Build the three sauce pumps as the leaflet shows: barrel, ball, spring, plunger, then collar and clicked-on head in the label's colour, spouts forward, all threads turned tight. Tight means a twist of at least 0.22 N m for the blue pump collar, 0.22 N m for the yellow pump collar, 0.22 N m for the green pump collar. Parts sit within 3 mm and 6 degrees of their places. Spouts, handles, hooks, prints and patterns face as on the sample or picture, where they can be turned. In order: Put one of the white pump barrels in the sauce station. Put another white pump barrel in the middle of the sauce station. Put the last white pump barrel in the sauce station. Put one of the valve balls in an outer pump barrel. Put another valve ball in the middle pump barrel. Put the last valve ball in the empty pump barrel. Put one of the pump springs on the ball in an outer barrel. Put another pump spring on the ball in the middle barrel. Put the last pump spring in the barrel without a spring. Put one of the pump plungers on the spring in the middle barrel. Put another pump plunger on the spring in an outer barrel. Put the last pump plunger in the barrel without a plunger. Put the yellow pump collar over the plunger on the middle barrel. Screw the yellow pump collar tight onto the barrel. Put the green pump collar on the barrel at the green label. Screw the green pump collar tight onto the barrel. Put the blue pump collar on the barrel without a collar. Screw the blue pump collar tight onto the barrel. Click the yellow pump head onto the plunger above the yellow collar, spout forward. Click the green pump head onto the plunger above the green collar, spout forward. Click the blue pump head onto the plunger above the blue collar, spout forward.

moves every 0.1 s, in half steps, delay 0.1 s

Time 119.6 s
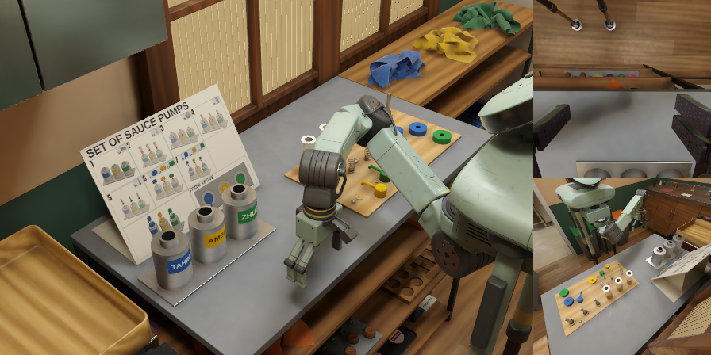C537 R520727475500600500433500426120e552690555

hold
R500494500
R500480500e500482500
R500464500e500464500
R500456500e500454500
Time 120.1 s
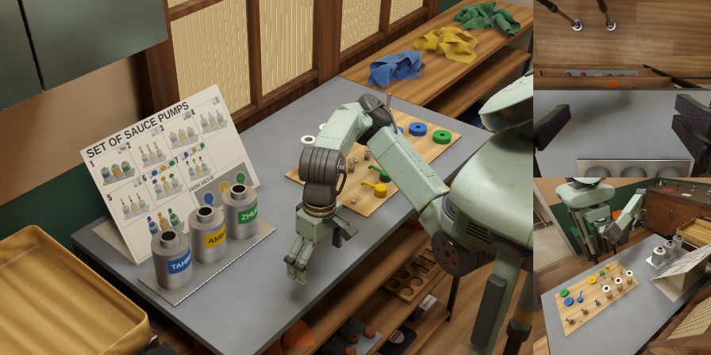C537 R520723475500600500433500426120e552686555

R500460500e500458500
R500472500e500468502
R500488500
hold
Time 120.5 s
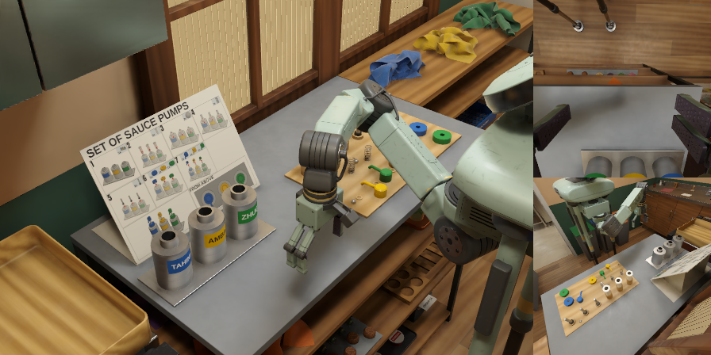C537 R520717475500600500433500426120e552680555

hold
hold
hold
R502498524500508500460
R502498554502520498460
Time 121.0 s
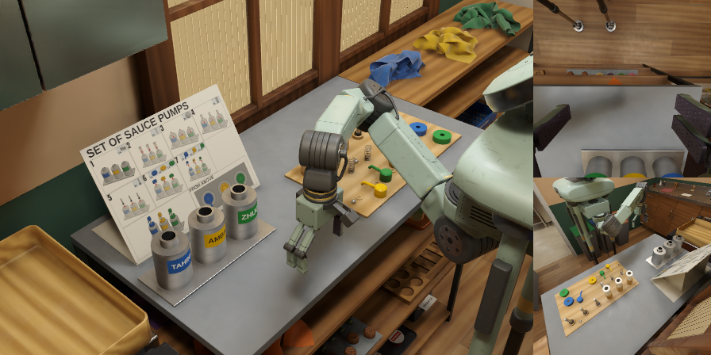C537 R520717475500600500433500426120e554680556

R504498588502532498460
R505498609504540498460
R506498623506544498460
R505498629506546496460e598506539
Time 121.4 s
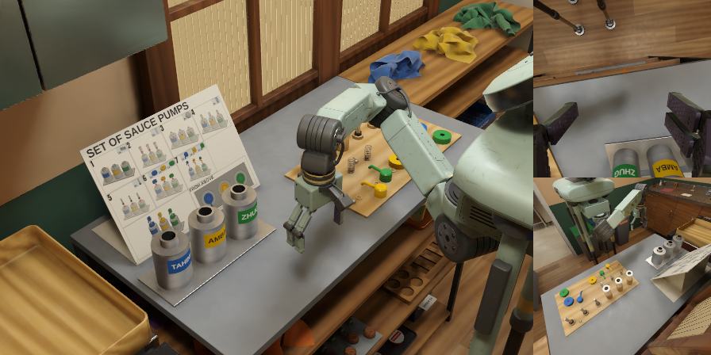C537 R521716494501600502417502444098e569684566

R505498631506548498462e613482524
R505498631508548499500e605478515
R507496633508548499500e586490510
R505498629508546499500e568502509
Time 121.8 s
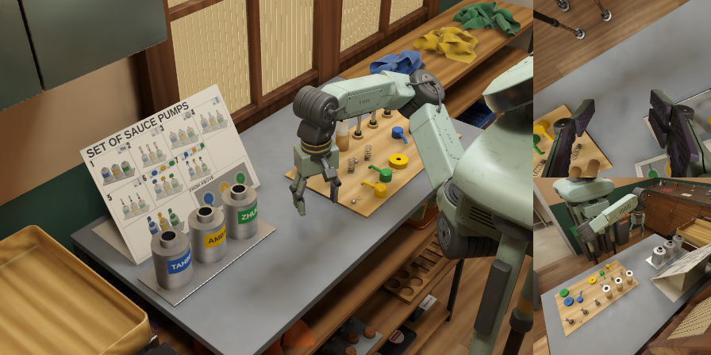C537 R522716521504600505403505476061e590682571

R505500629508546501500e560506506
R505500629508546501500e550504503
R505502629510546501500e540500501
R503502633510548501500e532498498
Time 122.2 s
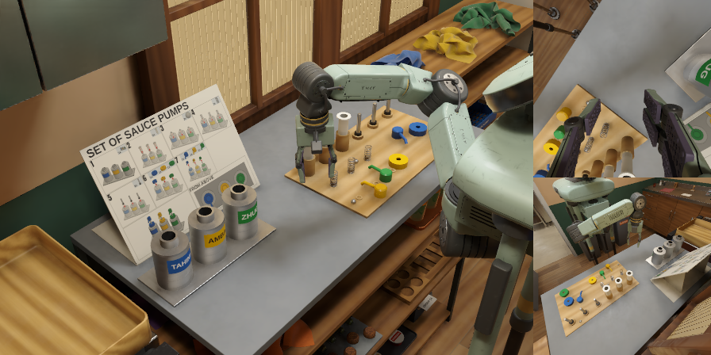C537 R523716549507600507401506510056e602683572

R503504627510546501500
R505504629510546501500
R505506627510544503500
R504510617510542503500
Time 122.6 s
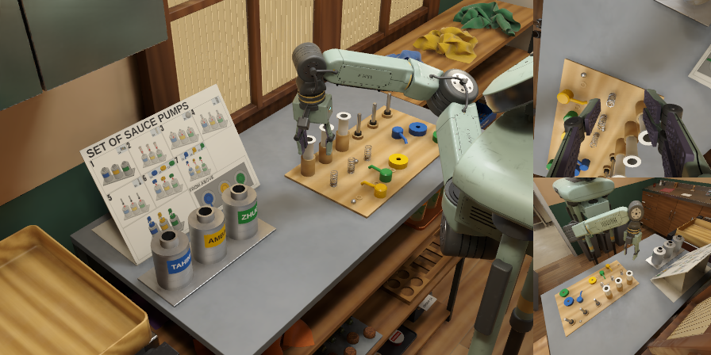C537 R525717576510599510410504543056e605683571

R502514592510534503500
R500516564508524503500
R498510532
R497504510502504500500
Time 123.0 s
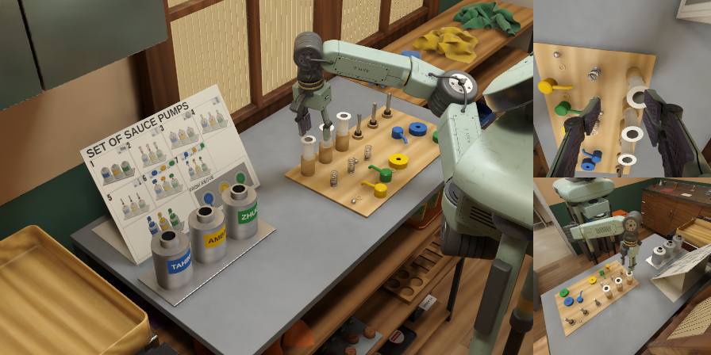C537 R526719593510599512421501562056e605684572

R496500500502500500500
hold
B501500499
B504503491
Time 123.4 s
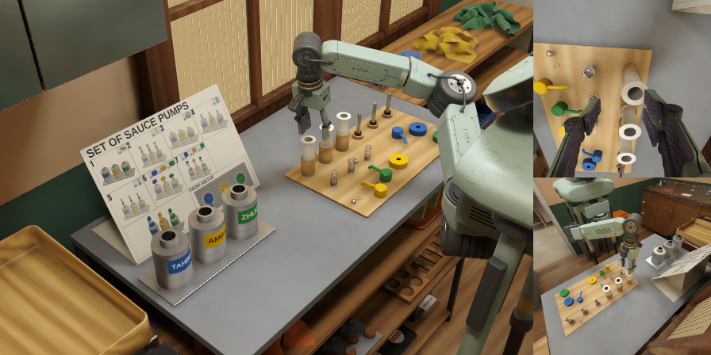C537 R525720594511599513422500562056e605684572

B511508475
B520514457
B527518445
B531521437
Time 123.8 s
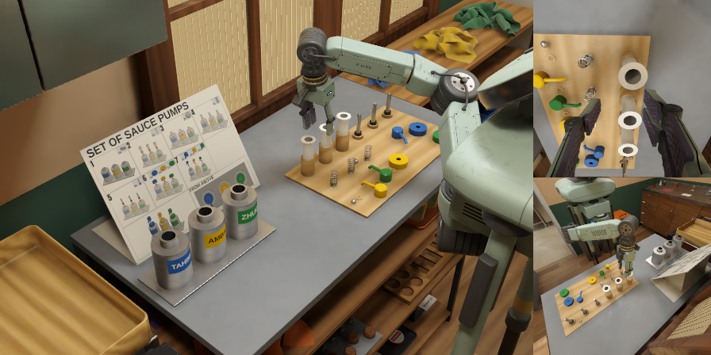C537 R531719604511599513427500569056e609684577

B531520437
B529519441
B523515452
B515510468
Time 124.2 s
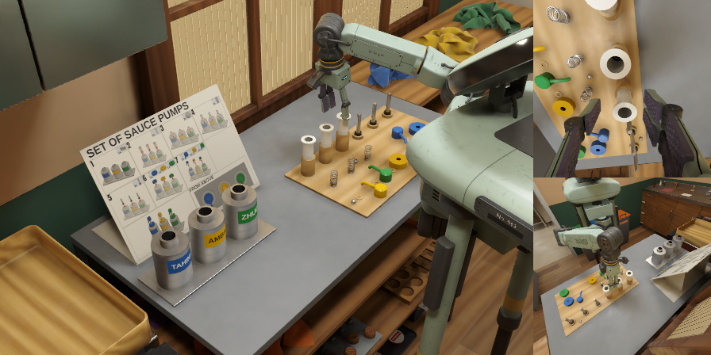C537 R545720624513599510441500581056e617684583

B506504485
R502498498
hold
hold
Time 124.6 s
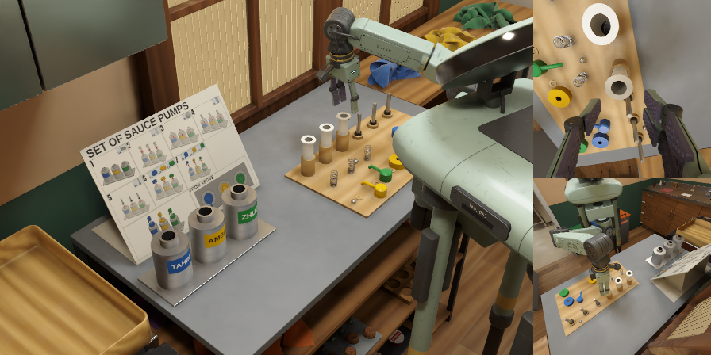C537 R550720628514599509444500583056e619684584

hold
hold
hold
R493512491
R485526483
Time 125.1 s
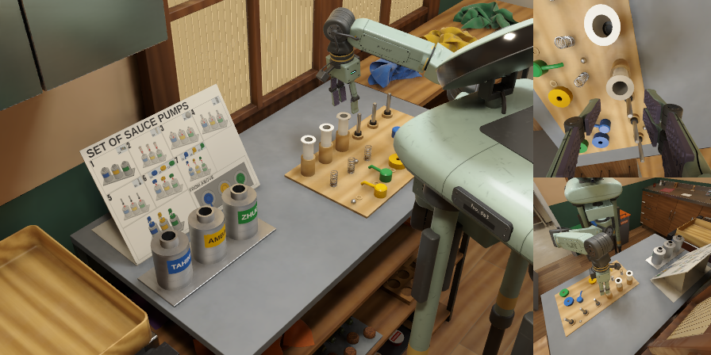C537 R549720628514599510444500583056e619684584

R489532487
R496530496
R500520500
hold
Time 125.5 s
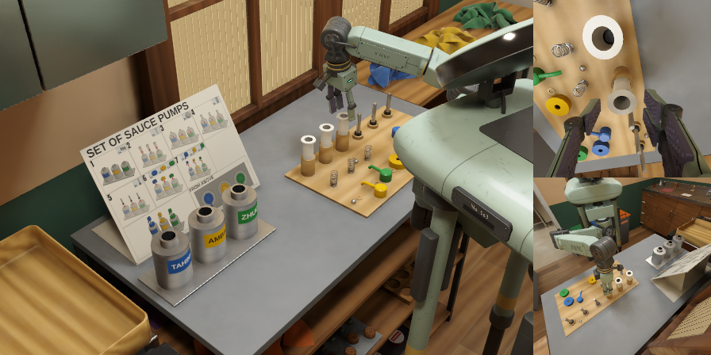C537 R548726626514599509444500583056e619687584

hold
hold
R500500500500498500479
hold
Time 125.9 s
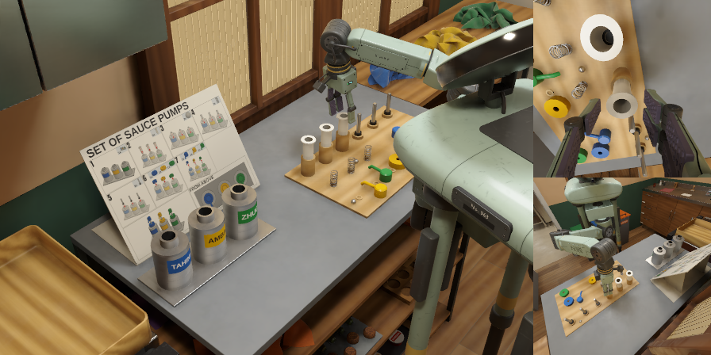C537 R547726626514599510444500583055e619687584

R500500500500500500500
hold
hold
hold
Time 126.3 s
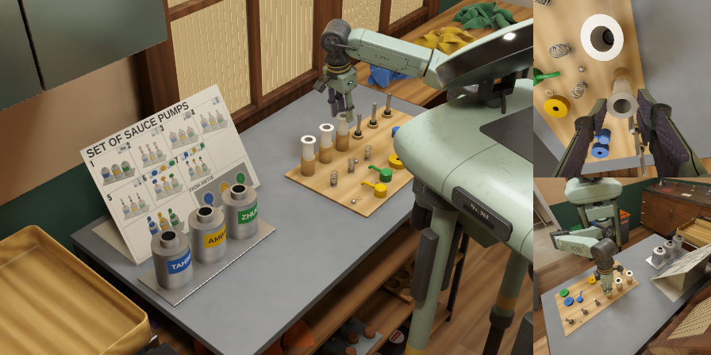C537 R547726626514599510444500583039e619687584

hold
hold
R500480500
R500458500
R500444498
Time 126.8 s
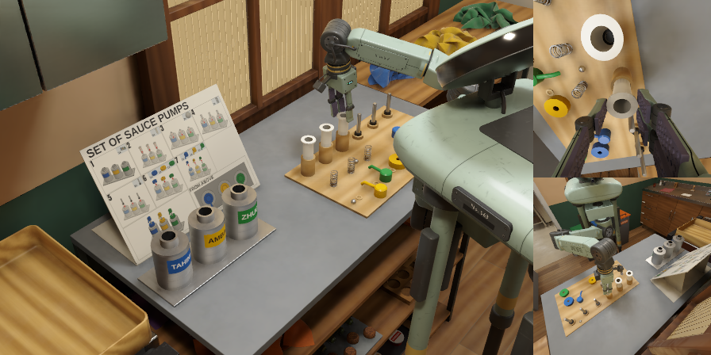C537 R547724626514599510444500583038e619685584

R502446496
R513458487
R524472472500504500500
R521476449500512502500
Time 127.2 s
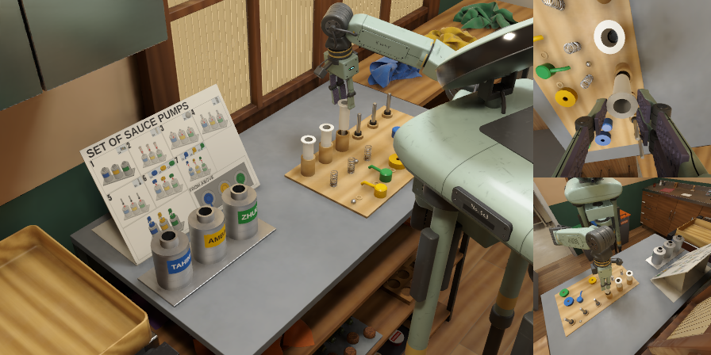C537 R549714624514599510444500583039e620680581

R505474430498520502500
R474470416496536502500
R448468408498552504500
R430464403498562506500
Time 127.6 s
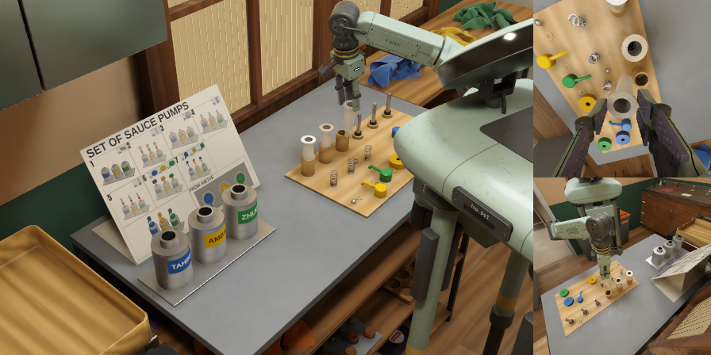C537 R548708609513599507461499592038e620674578

R420466402499566508500
R416468408497568508500e442470500
R412470410498568506500e431494517
R412472412496568504500e420504523
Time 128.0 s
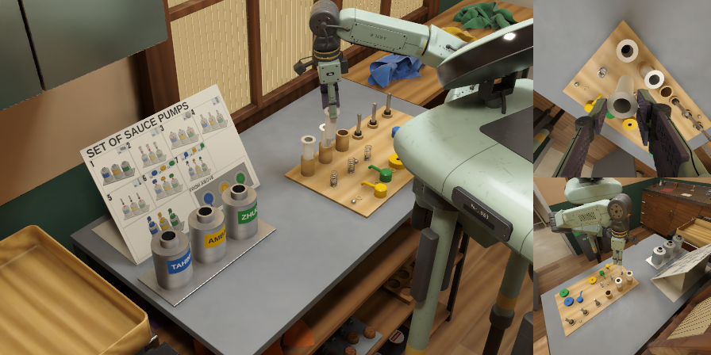C537 R531701589510599501508498600038e608667578

R410472412496568504500e415502518
R408472412498570502500e409500512
R410474414498568502500e407498506
R408478414496568500500e404500499
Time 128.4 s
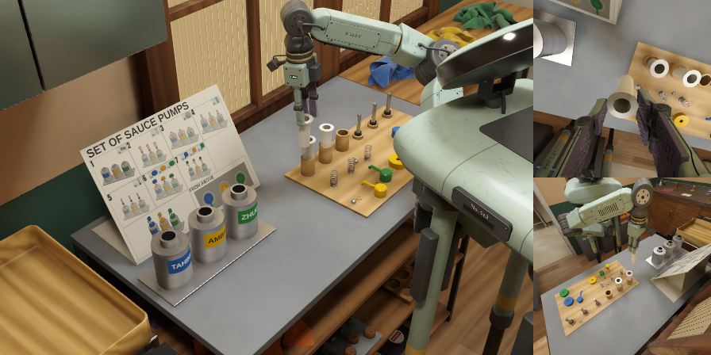C537 R513695571508600495554500584038e589667580

R408478416494568500500e402504495
R408480416494568498500e403500485
R409484416494568498500e407500480
R411490418494566498500e405508478
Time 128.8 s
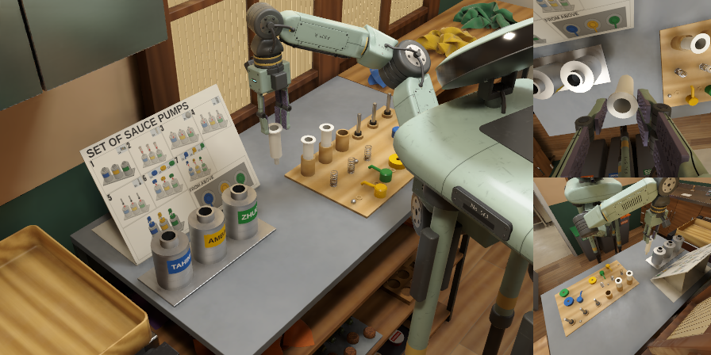C537 R493691553505599488587501549038e568667577

R419496426494558498500e420506474
R441508450496544498500e443510482
R462514467498532498500e462518495
R483512487e480518503
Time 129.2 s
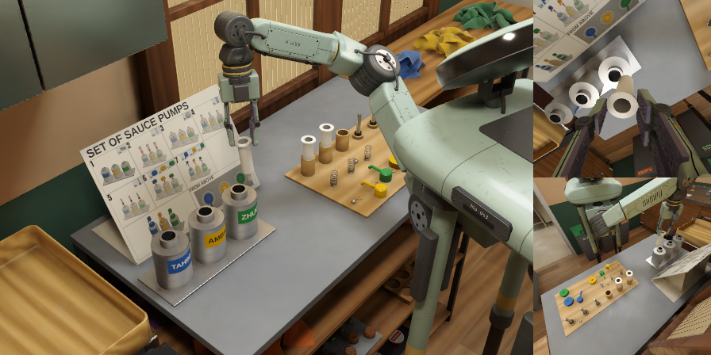C537 R479691539503599484599500514038e555669573

R494504496498506500500
hold
R502498500500500500500
R502500502
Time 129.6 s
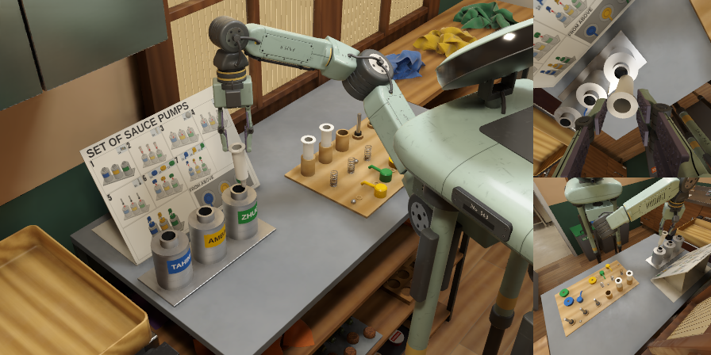C537 R477692538502598482600499509038e554670574

hold
R500500502502500500500
hold
R502500500
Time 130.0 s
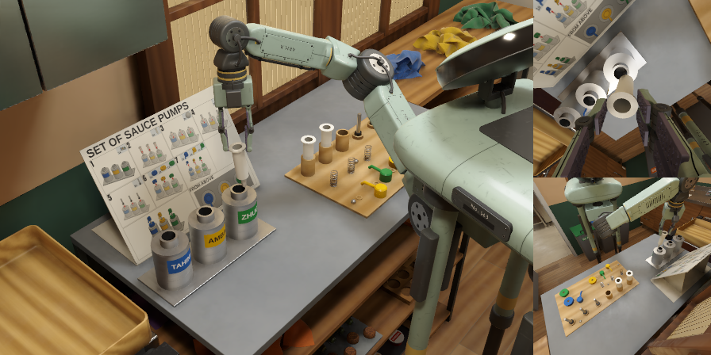C537 R477692538502599483600499509038e554670574

hold
R500500500
hold
R498500500502500506500
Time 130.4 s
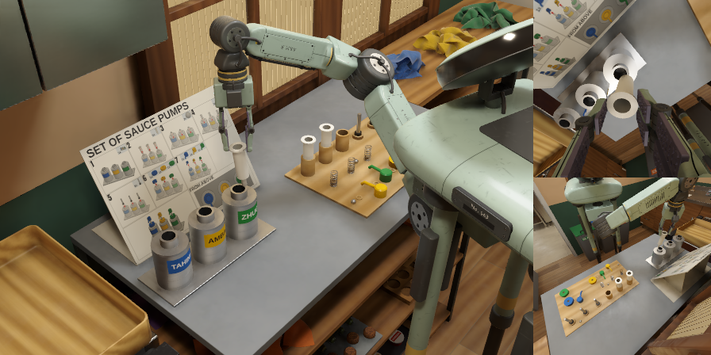C537 R477692538502599483600499509038e554670574

R498498500503500518500
R498498500503500520500
hold
hold
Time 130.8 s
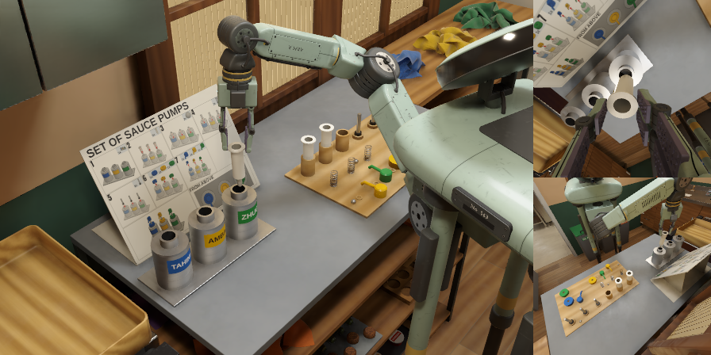C537 R477692538492599485599510509038e559670576

hold
hold
hold
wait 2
R500520498
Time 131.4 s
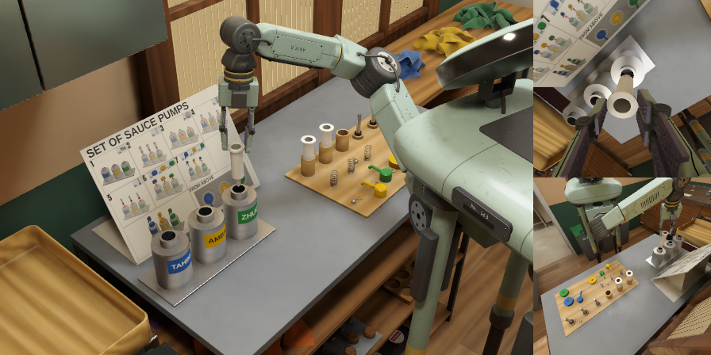C537 R477692538492599485599510509038e559670576

R500544498
R500562500
R500566502
R500568500
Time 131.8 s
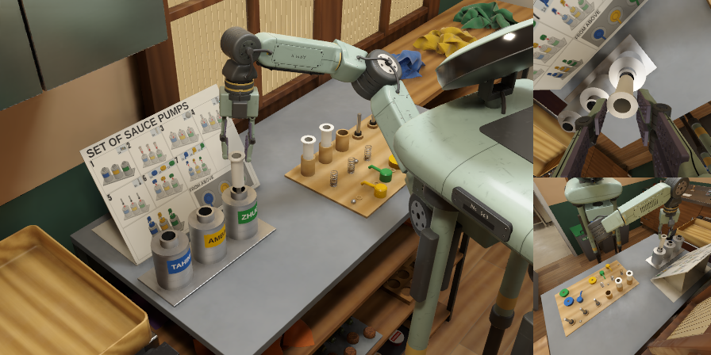C537 R477701538492599485599509509038e560675579

R500570500e503534520
R500564500e503532518
R500552500e503526514
R500540500
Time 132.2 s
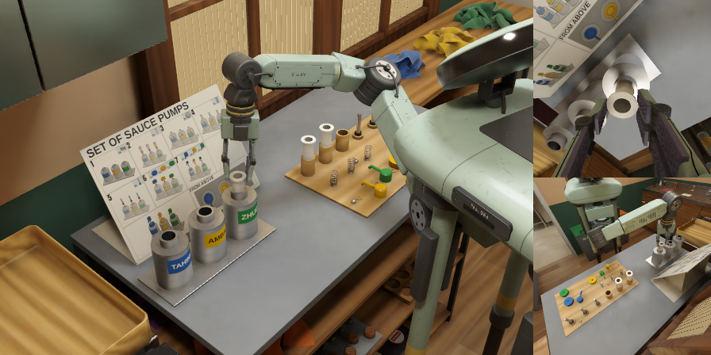C537 R477715538492599485599509509038e561681583

R500528500
R500514500
hold
R500500500
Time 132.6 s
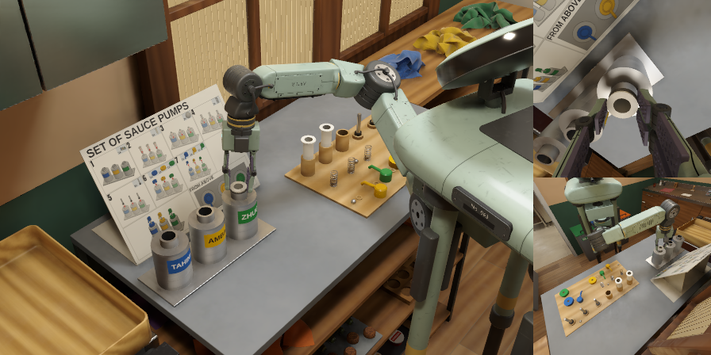C537 R477720538492599485599509509038e561683584

hold
R500500500500500500517
hold
hold
hold
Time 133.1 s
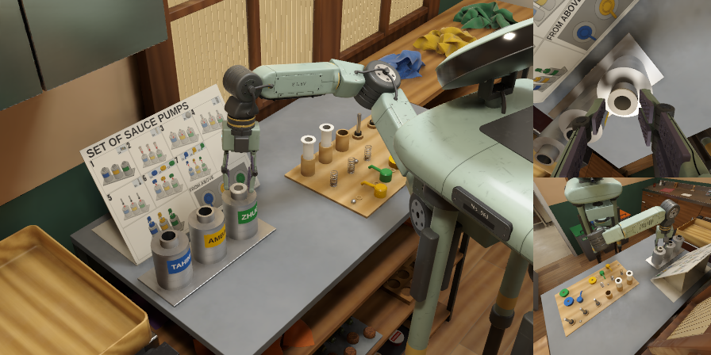C537 R477720538492599485599509509051e561683584

hold
hold
R500496502
R505482508
R515466519
